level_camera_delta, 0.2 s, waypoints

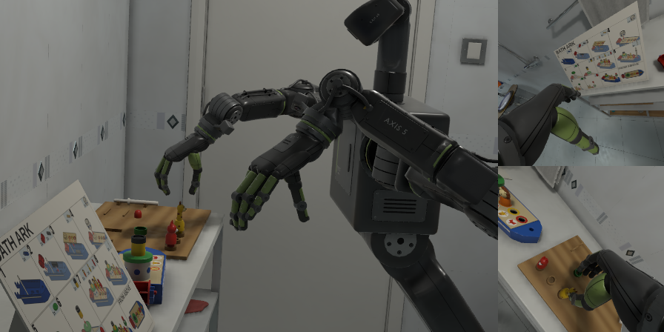R -139 478 1943, -1 100 0, -97 -1 -26, 46, tips 15 16 124, 21 77 126, 4 77 125, -12 78 122, -28 80 109. L 55 345 1255, 1 100 0, 91 0 42, 96, tips 15 12 123, 21 -106 124, 4 -106 125, -13 -107 122, -28 -104 102. Base. Camera 613, 1 21 98, 100 -6 0

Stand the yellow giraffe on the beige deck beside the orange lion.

R503509515500501500501t500501500i500500500r500500500l500500500 L500500500500500500500 B500500500
